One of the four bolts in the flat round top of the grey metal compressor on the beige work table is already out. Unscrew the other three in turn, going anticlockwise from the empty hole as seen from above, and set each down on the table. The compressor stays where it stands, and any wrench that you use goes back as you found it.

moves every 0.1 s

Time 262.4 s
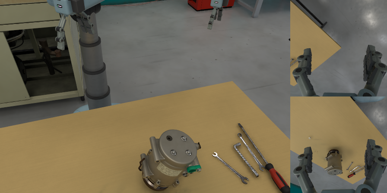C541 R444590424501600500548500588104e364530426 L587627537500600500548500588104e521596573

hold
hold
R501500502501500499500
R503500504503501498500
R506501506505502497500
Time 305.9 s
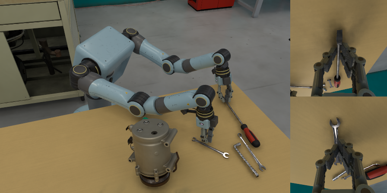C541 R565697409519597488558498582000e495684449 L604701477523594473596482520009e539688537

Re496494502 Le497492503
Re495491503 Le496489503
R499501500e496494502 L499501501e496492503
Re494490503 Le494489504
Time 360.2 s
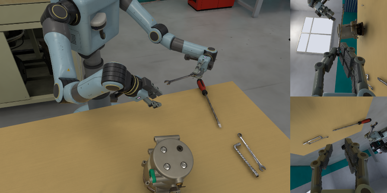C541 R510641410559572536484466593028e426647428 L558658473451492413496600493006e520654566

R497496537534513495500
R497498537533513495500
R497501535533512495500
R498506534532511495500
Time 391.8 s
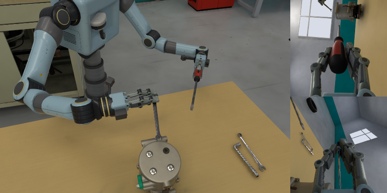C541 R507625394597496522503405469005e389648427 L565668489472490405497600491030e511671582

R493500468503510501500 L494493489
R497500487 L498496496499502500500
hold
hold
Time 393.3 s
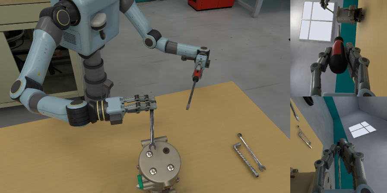C541 R505625388599496516501405468005e387646426 L564667487468490406497600491030e512669579

Re498506495 Le500518500
Re498506494 Le501518500
Re499508494 Le501520499
Re499508493 Le502522499
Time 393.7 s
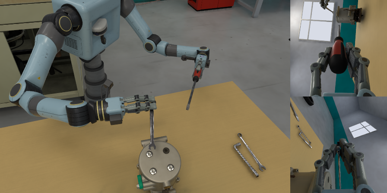C541 R505625388599496516502405468005e386649424 L565667487468490406497600491030e512677579

R500498500e499509493 Le503523499
Re499509493 Le503523498
Re500509493 Le504522498
Re500509494 Le504522498
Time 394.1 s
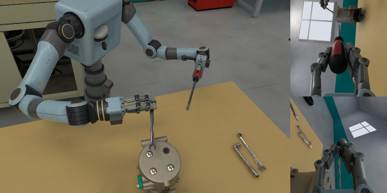C541 R505625388599496516502405468005e386653421 L565667487468490406497600491030e513686578

Re500509494 Le505522497
Re501510494 Le505522497
R500499500e501510494 Le506521497
R500499500e502510495 Le506519497
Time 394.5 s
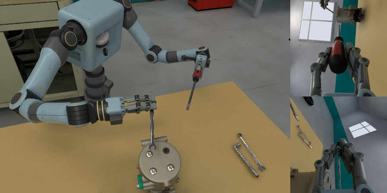C541 R505625388599496516502405468005e386657419 L565667487468490406497600491030e515695578

Re501508496 L500499500e505515497
R500500501e501506497 L499500500e504511498
Re501504498 Le502508498
hold
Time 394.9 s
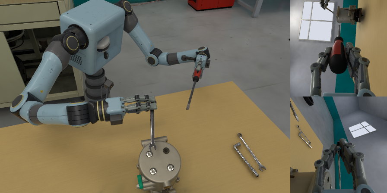C541 R505625388599496516502405468005e386659417 L564667487468490406497599490030e517700577

hold
hold
hold
hold
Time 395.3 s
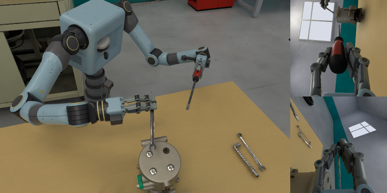C541 R505625388599496516501405468005e386659417 L564667487468490406497599490030e517700577

hold
L500500501
R500501500 L500501501
Re499498502 Le499494501
Re499494503 Le497488501
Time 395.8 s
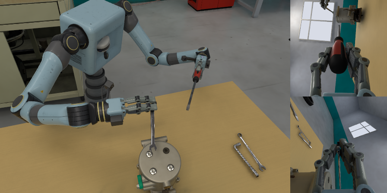C541 R506626388599496516501405468005e387660417 L565667487468490406497599490030e516700577

R499499501e498491504 Le496483502
Re498492504 L499501500e495483502
R499500501500500501500e499492504 Le496484502
Re499493503 L499499500e497486501
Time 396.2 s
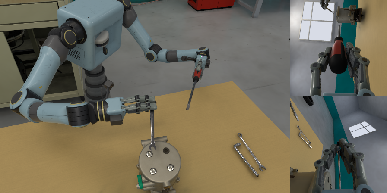C541 R505625388599496516502405468005e386656419 L565667487468490406497599490030e515693578

Le498491501
hold
hold
hold
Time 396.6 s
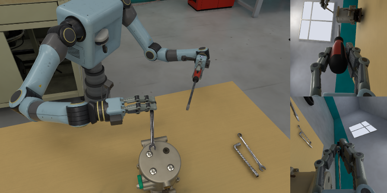C541 R505626388599497516502405468005e386655420 L564667487468490406497599490030e514691578

hold
hold
R496506506500501499500
R493514510500502499500
R494517512500503500500
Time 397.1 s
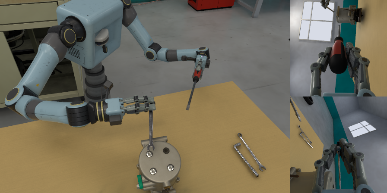C541 R505627389599496515501405467005e381652420 L565667487468490406497599490030e514691578

R498514511500502501500
R501511508
R500508504
R499503502
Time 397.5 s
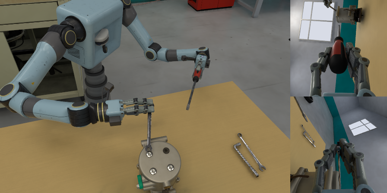C541 R504633393599496513501406467005e377649421 L564667487468490406497599490030e514691578

hold
hold
hold
R500501500
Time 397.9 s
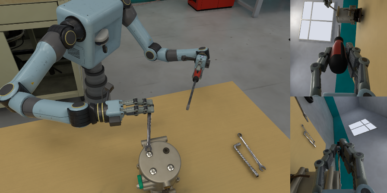C541 R504634393599497513501406467005e377649421 L564667487468490406497599490030e514691578

R500502500499500500500
R500502499
R500501498
R501501497
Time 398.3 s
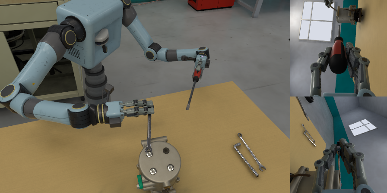C541 R504635392599497513501405468005e377650421 L564667487468490406497599490030e514691578

R501501496
R501501496500501500500
R501501496
R500500497
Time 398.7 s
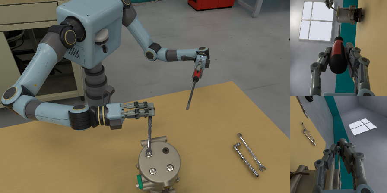C541 R505635391599497512501405468005e379653421 L564667487468490406497599490030e514691578

hold
hold
R498499500501499499500
R497499500502498499500
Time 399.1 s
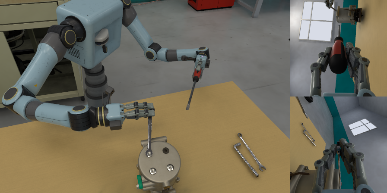C541 R504635390599496513501406467005e379653421 L564667487468490406497599490030e514691578

R497499500502496499500
R498498500502495501500
R500498500502493502500
R501499501501493502500
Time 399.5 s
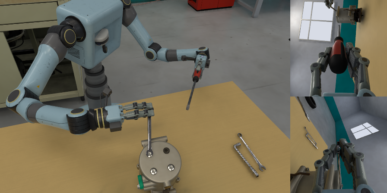C541 R504635390598497519504406465005e382656421 L564667487468490406497599490030e514691578

R504500502500494503500
R507500503500495504500
R508500505500496505500
R508500506499496504500
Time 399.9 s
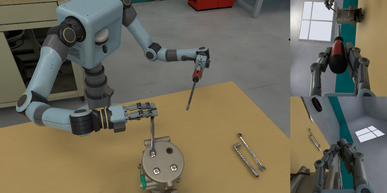C541 R507635391597503526511406467005e390660421 L564667487468490406497599490030e514691578

R507500507499497504500
R507499508499497504500
R505499508499497503500
R503499507499497502500
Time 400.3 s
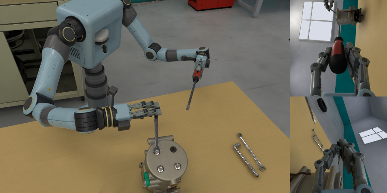C541 R509636392595508529517406469005e396662421 L565667487468490406497599490030e514691578

R501499505
hold
R499498503500499500500
hold
hold
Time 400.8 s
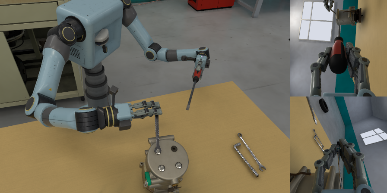C541 R510636393595509530518406470005e397663421 L564667487468490406497599490030e514691578

R499499503501498501500
R499499504501496501500
R500498505501495502500
R500497506501494503500 L500499501
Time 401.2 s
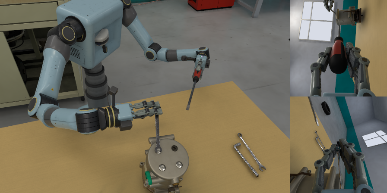C541 R510636393594510533520407471005e400663421 L564667487468490406497599490030e514691578

R501497507500494504500
R501499509499494503500
R501500510497494503500
R501501511497493503500
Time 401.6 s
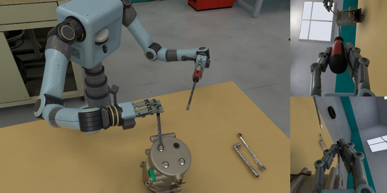C541 R511636396590516541528407475005e405663421 L565667487468490406497599490030e514691578

R500502511497494503500
R499502512497494502500
R498502511497495502500
R497501510497495502500
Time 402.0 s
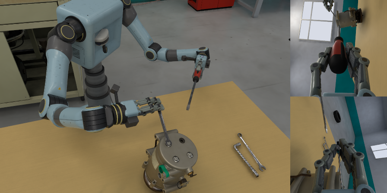C541 R511638400586521547533407482005e410664421 L565667487468490406497599490030e514691578

R497501509497496501500
R497502506498497501500
hold
hold
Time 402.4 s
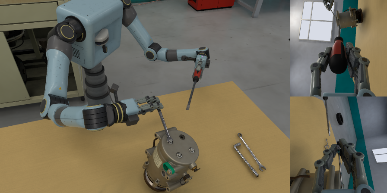C541 R510639401584523550534407485005e411664421 L565667487468490406497599490030e514691578

hold
hold
hold
R498500503500499500500
R496501505499497500500
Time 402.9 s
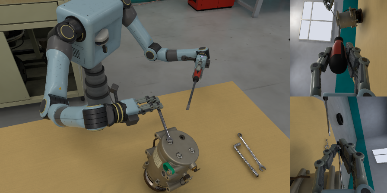C541 R510639402583523550534407486005e410664421 L565667487468490406497599490030e514691578

R495502506499496500500
R495502505500496500500
R496503506499497501500
R496503507498497501500
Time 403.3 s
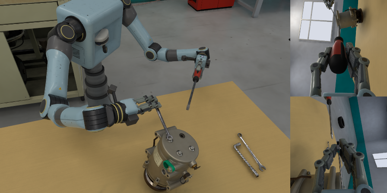C541 R508640404581524554535407490005e410664421 L565667487468490406497599490030e514691578

R496503508498498501500
R496503507498498500500
R496503506497498500500
R495503506497498500500
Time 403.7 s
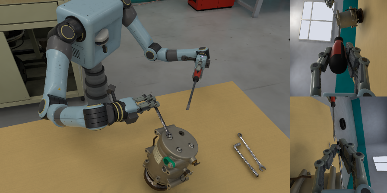C541 R507642407579526556535406495005e409664421 L565667487468490406497599490030e514691578

R495503506498498500500
R495503506498498500500
R496502504
R496501503499499500500
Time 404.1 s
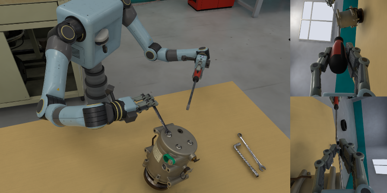C541 R506643409577527557535406498005e407665421 L565667487468490406497599490030e514691578

R497501502
R498500501
hold
hold
R498499500500499500500
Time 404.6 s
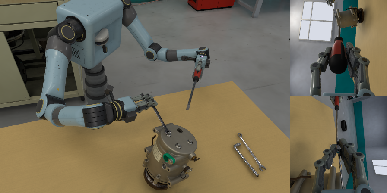C541 R505643409577528557534406499005e407665421 L565667487468490406497599490030e514691578

R496498499501498500500
R495498499501497500500
R494498500501497500500
R494499501500498500500
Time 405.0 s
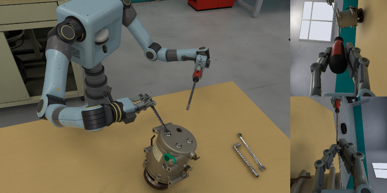C541 R504643409575527561534406500005e408664421 L565667487468490406497599490030e514691578

R494500502499498500500
R494501502499498500500
R494502503499497499500
R493502504498497499500
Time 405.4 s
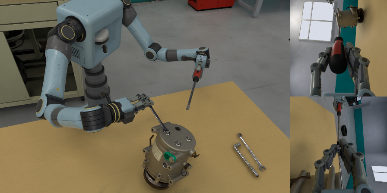C541 R502643410573527563533406502005e407664421 L565667487468490406497599490030e514691578

R492503504498497499500
R491504505497497499500
R491505505497497499500
R490505505497497499500
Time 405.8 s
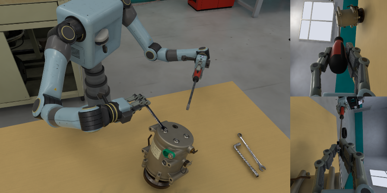C541 R499645412570529565531405508005e404664421 L565667487468490406497599490030e514691578

R490505504498497498500
R492503503
hold
R499499500500500501500
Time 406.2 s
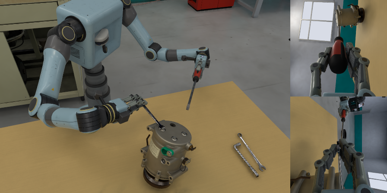C541 R496647413569528566529405511005e400663421 L565667487468490406497599490030e514691578

hold
hold
hold
R503502502499504499500
R507504504498507498500
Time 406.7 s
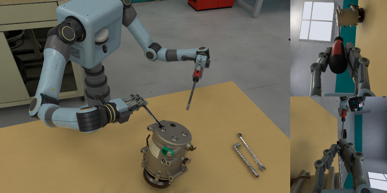C541 R497647413570529565529405511005e400663421 L565667487468490406497599490030e514691578

R508504506498509498500
R508504506498509498500
R508504506498509497500
R507504506498509497500
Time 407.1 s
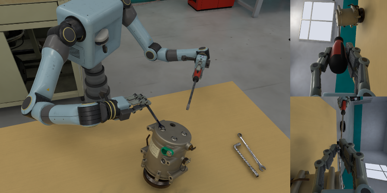C541 R501649415578528556527404511005e392663422 L565667487468490406497599490030e514691578

R505504506498507498500
R503504506498505498500
R503504505498504498500
R502504506498504498500
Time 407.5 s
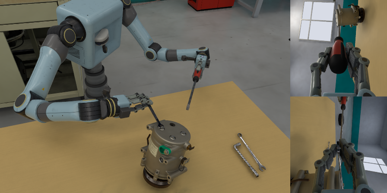C541 R502650417583527549525404512005e386661422 L565667487468490406497599490030e514691578

R501504506498505497500
R500504506498504497500
R496504504499501498500
R493503503499498498500
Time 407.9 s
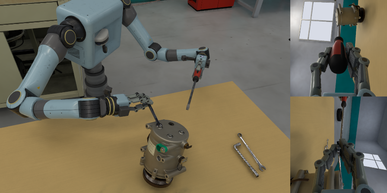C541 R503652420587525543521403514005e381658422 L565667487468490406497599490030e514691578

R490503502499497498500
R490503502499497498500
R493502501
hold
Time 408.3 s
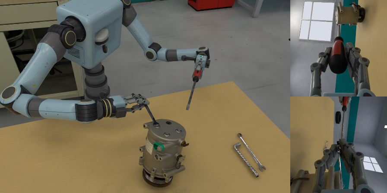C541 R499653420585524546518403517005e377653422 L565667487468490406497599490030e514691578

hold
hold
R497499500501498501500
R495499499501495502500
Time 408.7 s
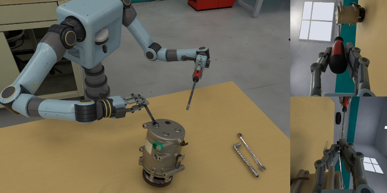C541 R499653420584524548518403516005e377652422 L565667487468490406497599490030e514691578

R494499498501493502500
R495498498501492502500
R495498499501493502500
R495498500502494502500
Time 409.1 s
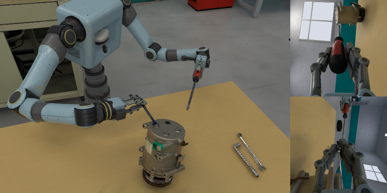C541 R497653419578526556519403518005e382658422 L565667487468490406497599490030e514691578

R496499500501496501500
hold
hold
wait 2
R500499500 L500498500
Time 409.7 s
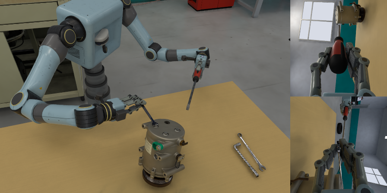C541 R496653419577526559519403518005e384659422 L565667487468490406497599490030e514691578

R500498500e500501498 L499497500e502506499
Re499502496 Le503511498
Re497503494 Le504516498
R499498500e498503494 Le506517497
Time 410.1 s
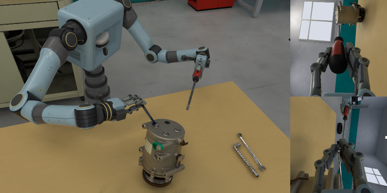C541 R496653419577526559519403518005e384660421 L564667487468490406497600491030e515694577

Re498504493 L500498501e507519497
Re498504493 Le507520497
R500499500e499504494 Le507519497
Re499504495 Le507517496
